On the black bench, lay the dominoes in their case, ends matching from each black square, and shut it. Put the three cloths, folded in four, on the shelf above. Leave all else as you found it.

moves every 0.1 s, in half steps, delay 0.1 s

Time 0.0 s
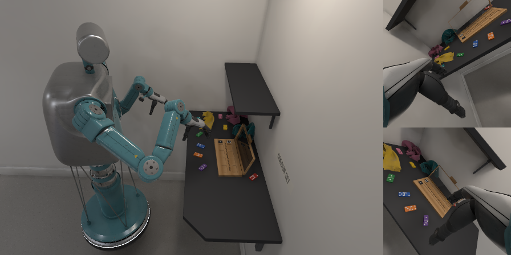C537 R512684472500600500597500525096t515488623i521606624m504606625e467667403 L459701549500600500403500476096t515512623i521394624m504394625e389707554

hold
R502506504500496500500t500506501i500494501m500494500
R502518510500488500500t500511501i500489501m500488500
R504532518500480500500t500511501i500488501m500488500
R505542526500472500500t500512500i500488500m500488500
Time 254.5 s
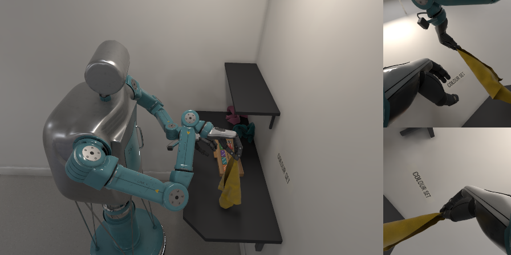C537 R547657412541579454589455504000t514547624i522551626m503550627e489671376 L528688452574554459453584526045t515484624i521424625m504423625e450686544

hold
hold
hold
hold
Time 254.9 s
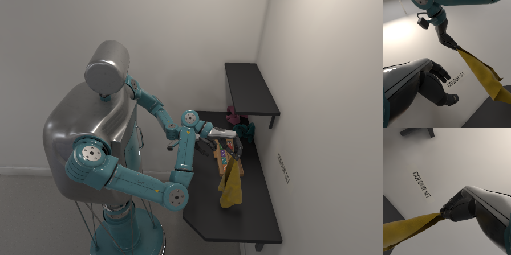C537 R547657412541579454589455504000t514547624i522551626m503550627e489671376 L528688452574553459453584526045t515484624i521424625m504423625e450686544

hold
hold
hold
hold
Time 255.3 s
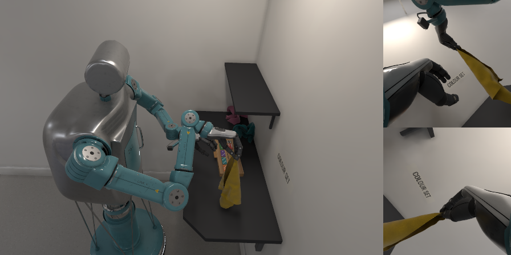C537 R547657412541579454589455504000t514547624i522551626m503550627e489671376 L528688452574553459453584526045t515484624i521424625m504423625e450686544

hold
hold
hold
hold
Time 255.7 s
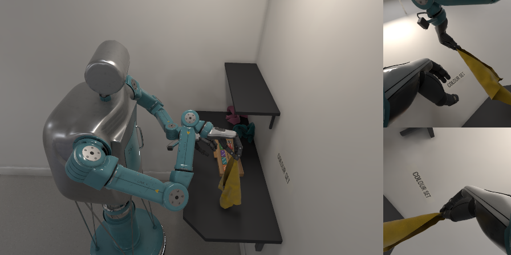C537 R547657412542579454589455504000t514547624i522551626m503550627e489671376 L528688452574554459453584526045t515484624i521424625m504423625e450686544

hold
hold
hold
hold
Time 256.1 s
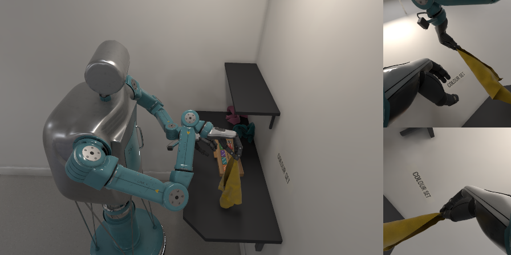C537 R547657412542579454589455504000t514547624i522551626m503550627e489671376 L528688452574553459453584526045t515484624i521424625m504423625e450686544

hold
hold
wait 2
L501498493505502496500t500494500i500505500m500506500
L500498485511504491500t500489500i500510500m500511500e515498495
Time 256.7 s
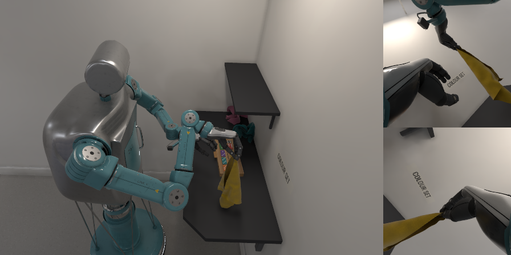C537 R547657412542579454589455504000t514547624i522551626m503550627e489671376 L528688451574553459454585527045t515484624i521424625m504423625e450686544

L500498476519504485500t501490499i500505499m500503499e522498490
L500500470525506482500t501500500i500500501m500501500e525500487
L498498466527508481500t500498500i500503500m500503500e527500486
L498500466528508479500t500492498i500506499m500504499e528498485
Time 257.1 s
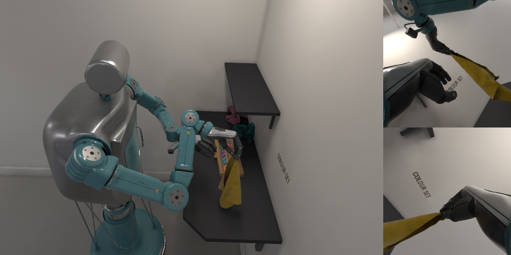C537 R547657412541579454589455504000t514547624i522551626m503550627e489671376 L528688446578551464465584541032t516476624i521429625m504429625e454686542

L501498467528506479500t502475492i499517495m500509497
L501498467529506481500t500499500i500501500m500502500
L499500468527508481500t500496500i500503500m500503500
L499500468527508481500t499512504i501493503m500498502
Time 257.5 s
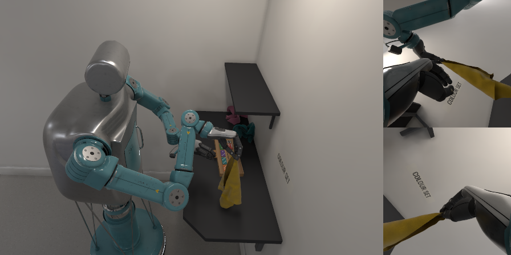C537 R547657412542579454589455504000t514547624i522551626m503550627e489671376 L528687439584545470480578560011t516463621i521439624m504435624e461685539

L501500467529508481500
L501498467528508479500t499507502m500498501
L499500468526508480500
L499500468527506481500
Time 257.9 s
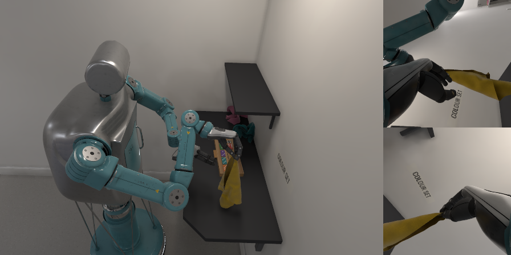C537 R547657412541579454589455504000t514547624i522551626m503550627e489671376 L528687432589537474495566575023t515472624i521434626m504434625e467683535

L499498468527506481500
L501498467527508481500e538478481
L501500467529508481500e539476480
L501500469529508481500e536476477
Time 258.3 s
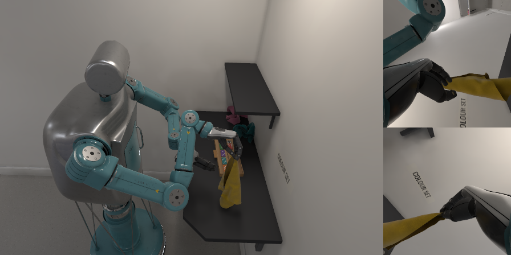C537 R547657412542579454589455504000t514547624i522551626m503550627e489671376 L529686425592529476507549587024t515473625i521434626m504434625e474680531

L500500470527506481500e533476476
L499500468526506480500e535476476
L499500468528508479500e534474474
L501500469529508481500
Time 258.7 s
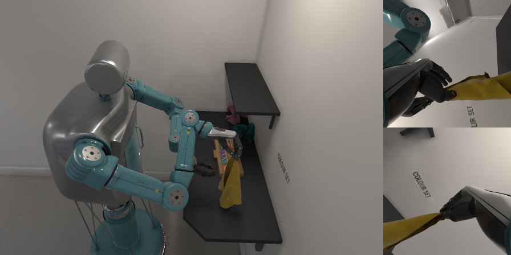C537 R547657412541579454589455504000t514547624i522551626m503550627e489671376 L528686418595520476518528594024t515473625i521434626m504434625e481675526

L501498469527508481500
L500500470525506482500
L500500476522506486500
L501500482517504488500
